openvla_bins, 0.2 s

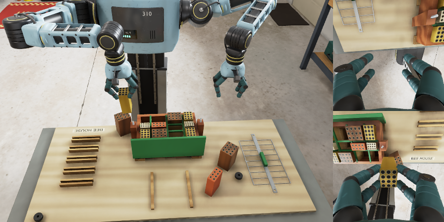R -151 -66 957, 6 69 72, -100 8 1, 29, tips 19 -22 130, 19 23 130, -19 23 130, -19 -22 131. L 235 -75 1041, 0 74 67, -100 -2 2, 59, tips 19 38 131, 19 -38 131, -19 -38 131, -19 38 131. Base. Camera 1681, 0 -74 -67

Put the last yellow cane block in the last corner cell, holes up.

155 137 135 130 128 126 31 128 128 128 128 128 128 128 128 128 128 128 128 128 128 128 128 128 128 137 128 128 128 128 128 128 128 128 128 128 128 128 128 128 128
